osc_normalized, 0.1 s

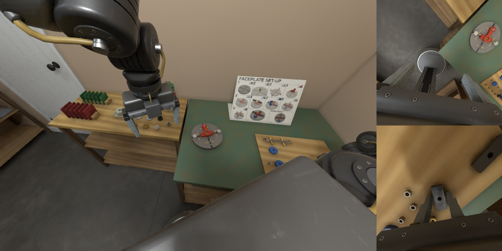R 72 -736 27, 0 0 -100, -92 -39 0, 34. L 384 -45 389, 0 0 -100, 0 -100 0, 110. Base. Camera 122 -32 674, 60 -26 -76, -40 -92 0

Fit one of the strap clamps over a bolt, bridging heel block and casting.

[0.000, 0.000, 0.000, 0.000, 0.000, 0.000, 0.37, 0.000, 0.000, 0.000, 0.000, 0.000, 0.000, -1.00, 0.000, 0.000, 0.000]
